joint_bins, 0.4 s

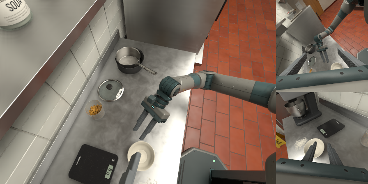R joints 41 34 -35 115 -111 75 8, 614 -69 173, 30 69 -66, 77 -59 -26, 43. L joints 72 36 -29 113 -69 85 -42, 522 77 479, 0 -85 -53, -87 26 -43, 128. Torso joints 821. Camera 567 73 833, 15 -46 -87, -95 -30 -1

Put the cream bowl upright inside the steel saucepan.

116 120 120 105 128 111 98 100 128 128 128 128 128 128 128 255 128
